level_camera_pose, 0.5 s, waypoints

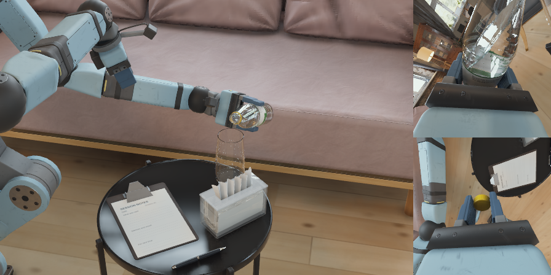R -193 709 1262, 30 94 16, 29 7 -95, 30. L 128 910 1400, 87 0 -49, -21 90 -38, 61. Camera 1563, 0 57 82, 100 0 0
R452677566530594516529507405030 L532727600587500451479590462061

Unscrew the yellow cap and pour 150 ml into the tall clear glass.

R452677566530594516529507405000 L532727600587500451479590462051
